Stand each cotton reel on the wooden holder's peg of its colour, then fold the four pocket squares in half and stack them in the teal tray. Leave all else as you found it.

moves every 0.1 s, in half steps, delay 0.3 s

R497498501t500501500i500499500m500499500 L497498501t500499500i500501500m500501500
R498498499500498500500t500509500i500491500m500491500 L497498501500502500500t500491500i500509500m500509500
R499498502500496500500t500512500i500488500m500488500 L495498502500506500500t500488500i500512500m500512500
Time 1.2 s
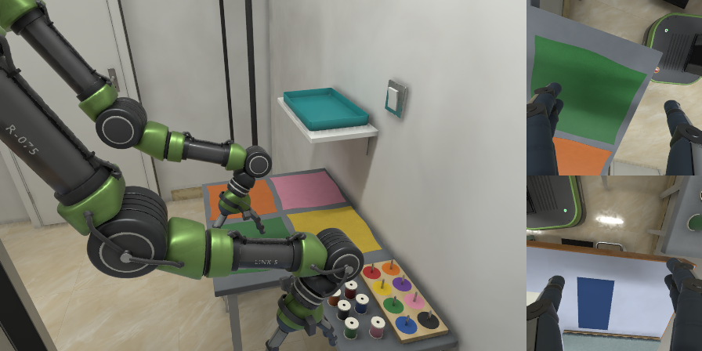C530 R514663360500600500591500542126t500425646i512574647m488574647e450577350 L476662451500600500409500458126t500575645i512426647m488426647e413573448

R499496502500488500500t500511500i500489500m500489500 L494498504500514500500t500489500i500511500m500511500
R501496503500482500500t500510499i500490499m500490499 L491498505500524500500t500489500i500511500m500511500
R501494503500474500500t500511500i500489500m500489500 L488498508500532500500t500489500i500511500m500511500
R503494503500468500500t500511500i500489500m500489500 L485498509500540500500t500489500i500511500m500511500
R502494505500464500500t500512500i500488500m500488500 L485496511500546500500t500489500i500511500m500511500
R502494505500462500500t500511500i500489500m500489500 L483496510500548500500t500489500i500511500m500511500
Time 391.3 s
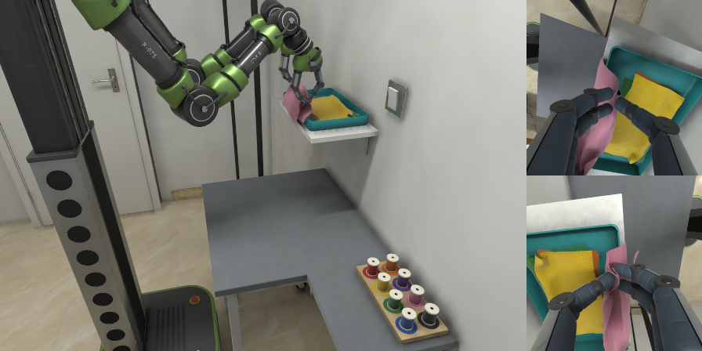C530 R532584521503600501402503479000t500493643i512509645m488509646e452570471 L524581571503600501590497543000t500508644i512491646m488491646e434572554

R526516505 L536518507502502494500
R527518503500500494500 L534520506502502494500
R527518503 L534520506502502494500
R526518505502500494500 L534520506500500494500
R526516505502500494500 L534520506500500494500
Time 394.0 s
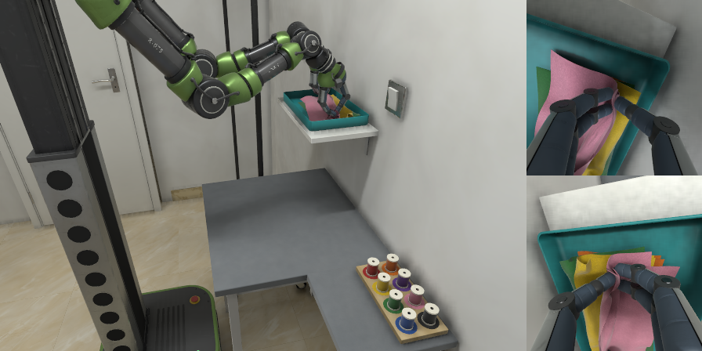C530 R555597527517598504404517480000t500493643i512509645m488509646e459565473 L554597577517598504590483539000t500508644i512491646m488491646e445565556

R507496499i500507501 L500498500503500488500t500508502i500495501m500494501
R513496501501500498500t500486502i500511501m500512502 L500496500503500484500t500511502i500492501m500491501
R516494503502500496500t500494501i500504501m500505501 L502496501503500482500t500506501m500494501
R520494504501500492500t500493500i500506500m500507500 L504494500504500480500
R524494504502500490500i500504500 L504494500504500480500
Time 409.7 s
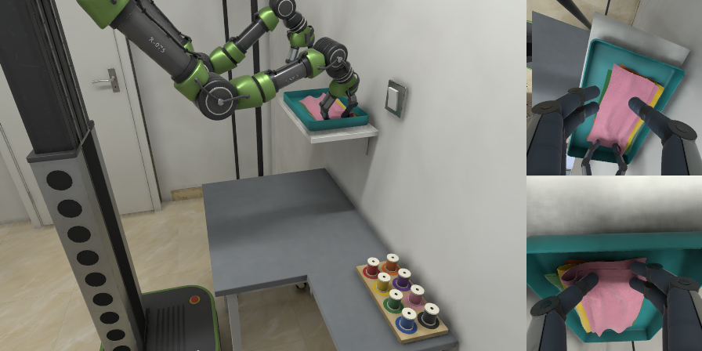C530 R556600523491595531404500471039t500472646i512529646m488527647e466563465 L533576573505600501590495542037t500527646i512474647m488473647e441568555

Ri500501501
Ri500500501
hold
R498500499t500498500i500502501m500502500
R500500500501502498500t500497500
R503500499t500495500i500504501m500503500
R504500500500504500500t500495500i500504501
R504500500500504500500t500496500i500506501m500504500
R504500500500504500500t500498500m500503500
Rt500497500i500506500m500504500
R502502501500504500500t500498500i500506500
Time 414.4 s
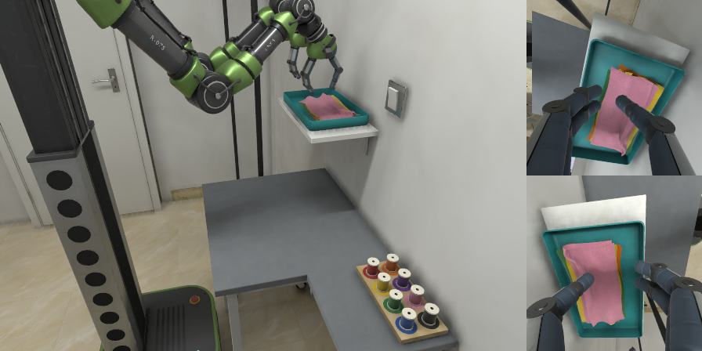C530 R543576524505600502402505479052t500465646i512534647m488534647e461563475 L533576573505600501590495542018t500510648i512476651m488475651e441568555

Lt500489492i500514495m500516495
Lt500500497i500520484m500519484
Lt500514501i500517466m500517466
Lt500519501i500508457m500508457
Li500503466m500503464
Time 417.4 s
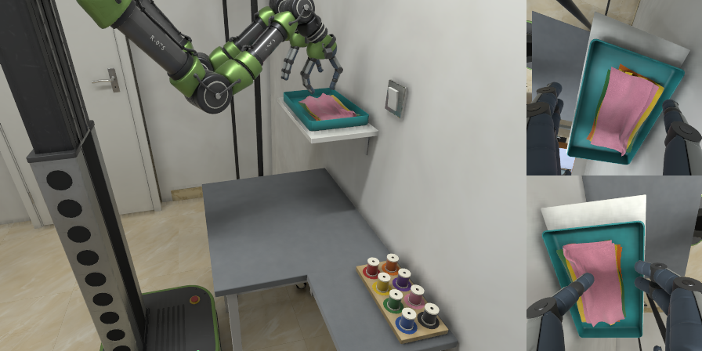C530 R543576524505600502402505479052t500465646i512534647m488534647e461563475 L533576573505600501590495542126t500576646i512424647m488424647e441568555

L490522504499500502500i500501500
L486534507498500504500t500499500
L483546510500500506500
L480554511t500499500
L480558511500500506500
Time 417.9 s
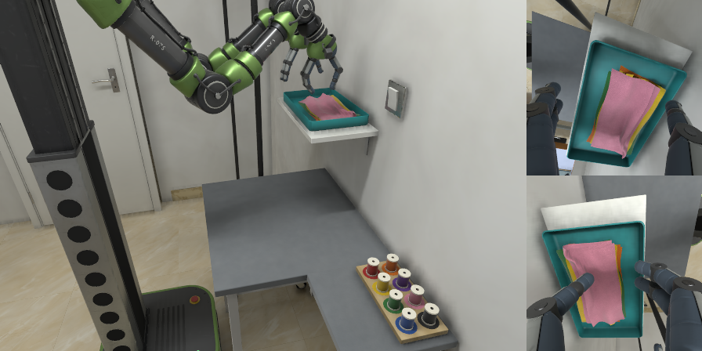C530 R543576524505600502402505479052t500465646i512534647m488534647e461563475 L532578573505600501590496543126t500577645i512425647m488425647e441568555

L483554510t500499500i500501500m500501500
L488546508
L491540505499500502500
L493536501
L496532500
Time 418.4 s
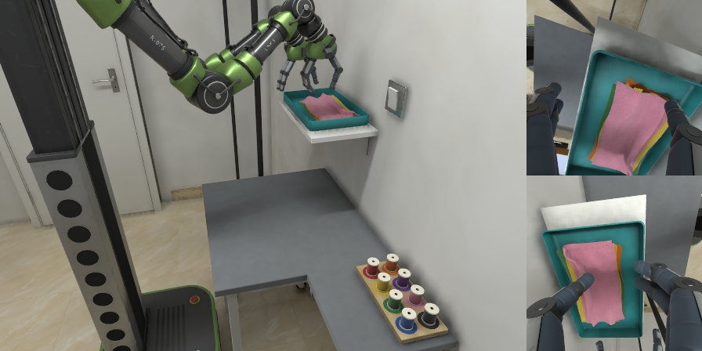C530 R543576524505600502402505479052t500465646i512534647m488534647e461563475 L529588576501600500590499543126t500575645i512426647m488426647e436571556

L496530498
L496526498
L499518497
L499512497
hold
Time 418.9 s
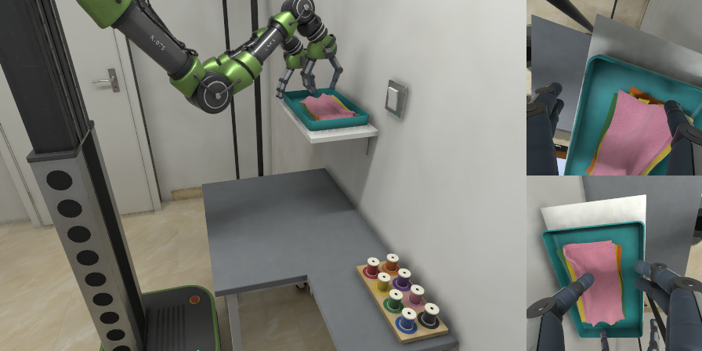C530 R543576524505600502402505479052t500465646i512534647m488534647e461563475 L528595576500600500591500543126t500575645i512426647m488426647e433573556

hold
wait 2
L496500498
L496502498
L494506498
L493508495
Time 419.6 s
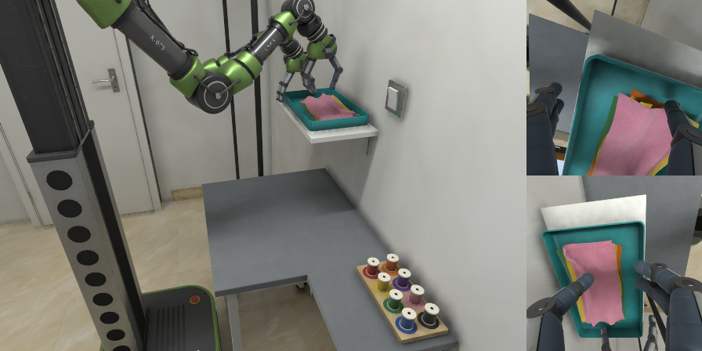C530 R543576524505600502402505479052t500465646i512534647m488534647e461563475 L528598576500600500590500543126t500575645i512426647m488426647e432573555

L492512494
L490512494
L490512494
L488508493
L488502493
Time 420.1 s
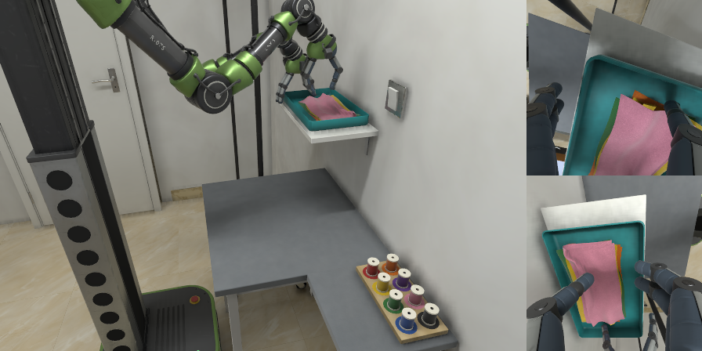C530 R543576524505600502402505479052t500465646i512534647m488534647e461563475 L528599576500600500590500543126t500575645i512426647m488426647e431574555

L486498492
L487494495
L487494495
L489492495
L489492495
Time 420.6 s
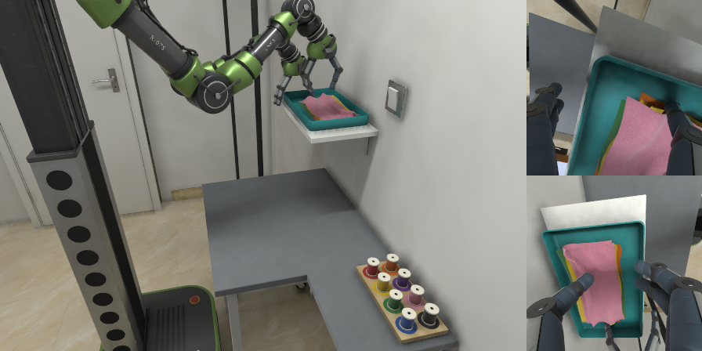C530 R543576524505600502402505479052t500465646i512534647m488534647e461563475 L526601575500600500591500543126t500575645i512426647m488426647e429575555

L489492495
L489492495
L486494496
L486494496
L486496496
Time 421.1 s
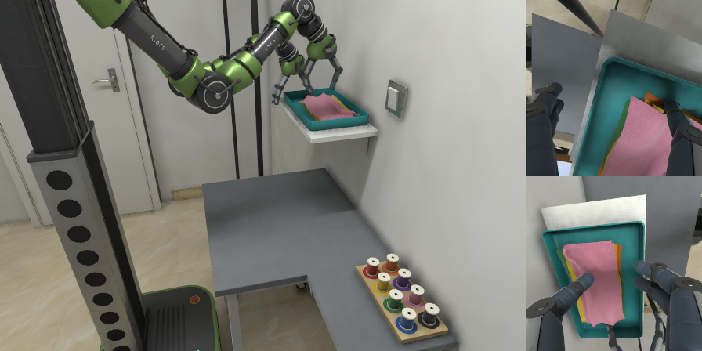C530 R543576524505600502402505479052t500465646i512534647m488534647e461563475 L524600574500600500590500543126t500575645i512426647m488426647e428575554

L489496495
hold
L493498497
hold
L496498498
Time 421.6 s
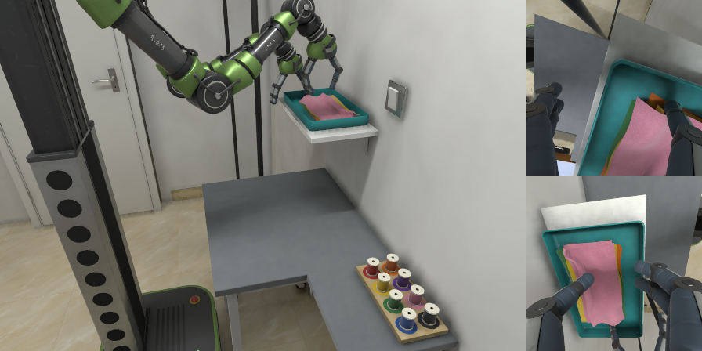C530 R543576524505600502402505479052t500465646i512534647m488534647e461563475 L522599574500600500591500543126t500575645i512426647m488426647e426576554

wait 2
L497498497
L495498496
L492498494
L489498495
L487498495
L487500495
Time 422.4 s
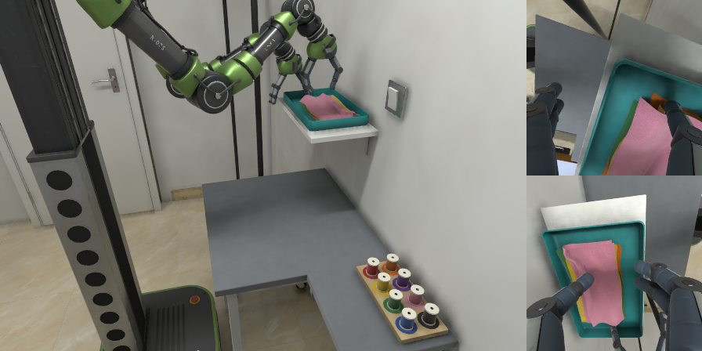C530 R543576524505600502402505479052t500465646i512534647m488534647e461563475 L521599573500600500590500543126t500575645i512426647m488426647e426576554

L487500495
L489500495
L489500495
L489502495
L489502495
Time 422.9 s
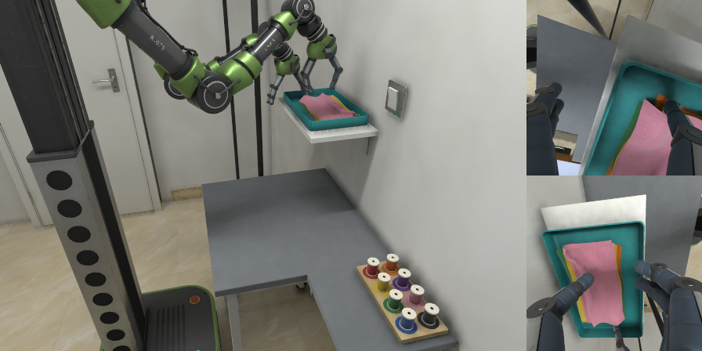C530 R543576524505600502402505479052t500465646i512534647m488534647e461563475 L519599573500600500590500543126t500575645i512426647m488426647e424577554

L488502497
L491502496
hold
hold
L496498498
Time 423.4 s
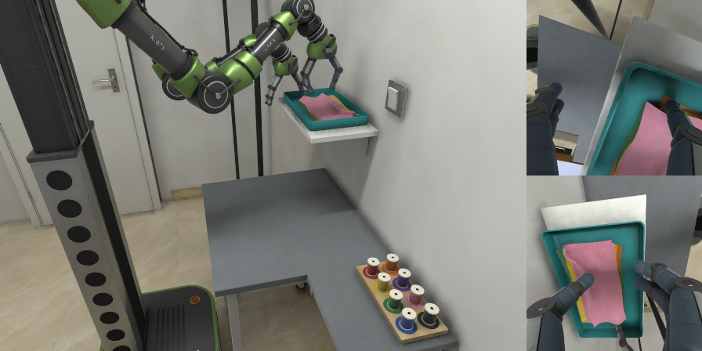C530 R543576524505600502402505479052t500465646i512534647m488534647e461563475 L517600572500600500590500543126t500575645i512426647m488426647e423578553

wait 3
L498496499
L498494499
L498488499
L498484499
L500478500
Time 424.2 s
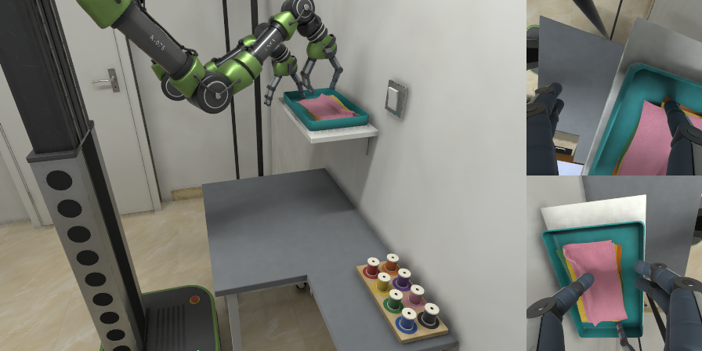C530 R543576524505600502402505479052t500465646i512534647m488534647e461563475 L517600572500600500591500543126t500575645i512426647m488426647e422578553

L503474499
L506468496
L512462492
L517456485
L523450481
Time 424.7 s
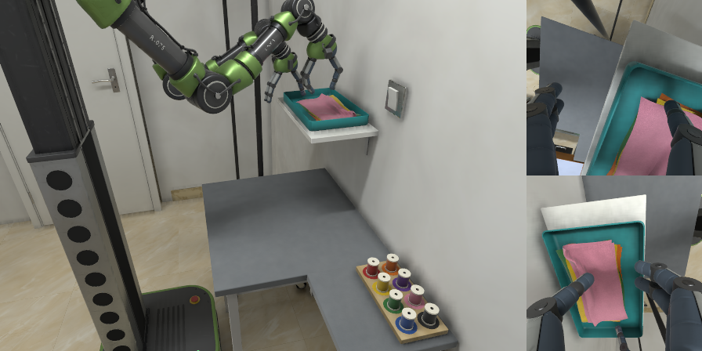C530 R543576524505600502402505479052t500465646i512534647m488534647e461563475 L517596572500600500590500543126t500575645i512426647m488426647e423577553

L525450478
L524452480
L518462484
L511472489
hold
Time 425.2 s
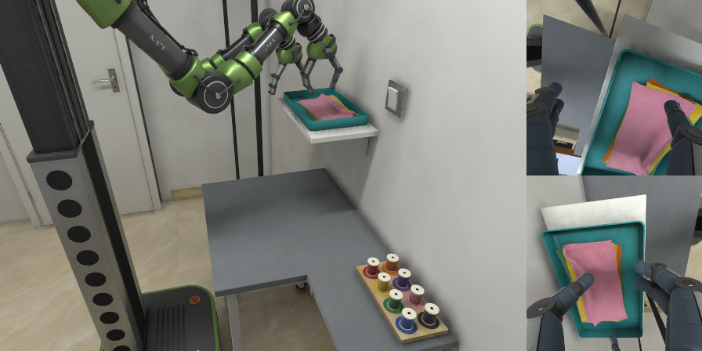C530 R543576524505600502402505479052t500465646i512534647m488534647e461563475 L521588570500600500591500542126t500575645i512426647m488426647e429575553

L502492496
L499496497
hold
hold
L501502498498500504500
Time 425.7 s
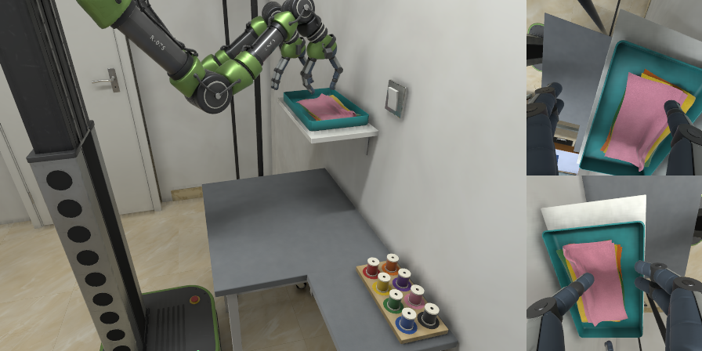C530 R543576524505600502402505479052t500465646i512534647m488534647e461563475 L524584568500600500590500543126t500575645i512426647m488426647e434573553

L503508497499500508500
L510516496497500516500
L518526494496500524500
L523530492495500528500
L524534495495500528500
L519532495496500520500
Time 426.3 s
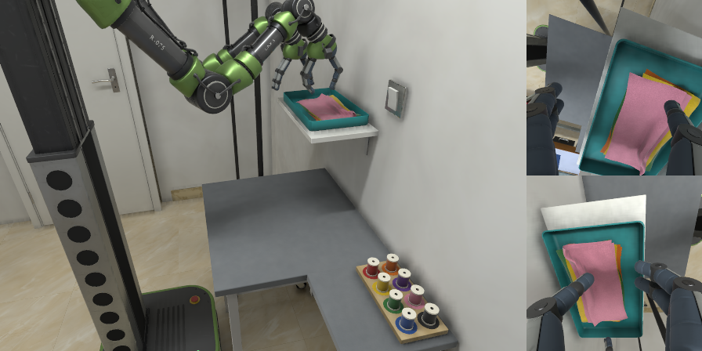C530 R543576524505600502402505479052t500465646i512534647m488534647e461563475 L525586568495600499590505543126t500575645i512426647m488426647e435571553

L514530497497500512500
L512528498
R496498498 L512524498
L513518499
L513512499
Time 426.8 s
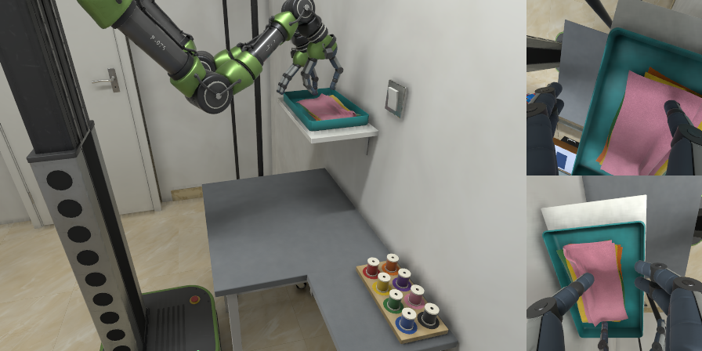C530 R543576524505600502402505479052t500465646i512534647m488534647e461563475 L529592567480598496588520542126t500575645i512426647m488426647e444566554

L513508499
L513504499
L512502498
L512498498
L512498498
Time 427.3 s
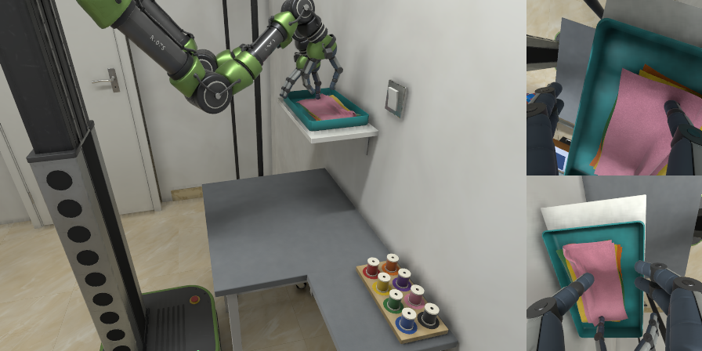C530 R543576524505600502402505479052t500465646i512534647m488534647e461563475 L532596567479598495588521542126t500575645i512426647m488426647e445565554

L513498501
L511498500
L511498500
L507498499
hold
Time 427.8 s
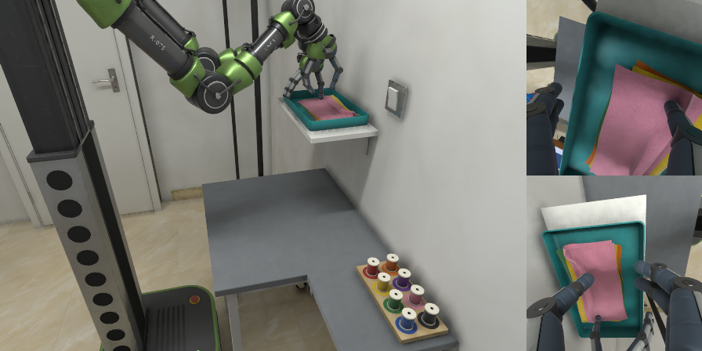C530 R543576524505600502402505479052t500465646i512534647m488534647e461563475 L534596567480598495588520542126t500575645i512426647m488426647e447563554

L501498498
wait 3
L500498500
L503498499
L507498499
L510498498
